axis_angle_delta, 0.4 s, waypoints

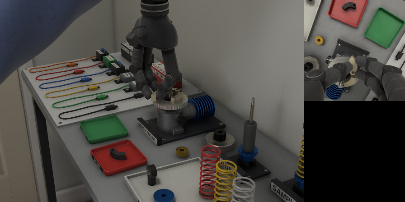R 539 284 108, 1 1 -100, -64 77 0, 3, tips 0 -14 176, 15 11 178, -15 12 178. Camera 421 -615 529, 11 89 -45, 99 -12 -1

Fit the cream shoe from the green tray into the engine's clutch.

position: 0.0 -0.1 0.0; rotation: 0.06 0.16 0.99 1.1; gripper: 0.9; thumb: 0.0 -0.4 0.0; index: 0.0 0.4 0.0; middle: 0.0 0.4 0.0
